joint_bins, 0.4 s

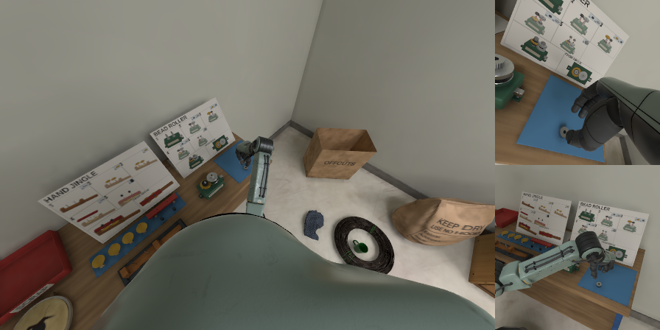R joints 21 17 99 24 -87 -37, 634 -112 93, -1 1 -100, 94 35 0, 36, tips 19 28 149, 31 84 150, 8 84 150, -13 48 80. Torso joints 679. Camera 100 -16 841, 55 -12 -82, -21 -98 0

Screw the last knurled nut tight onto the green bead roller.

133 131 104 139 138 98 80 128 128 128 128 128 128 128 128 128 128 128 128 128
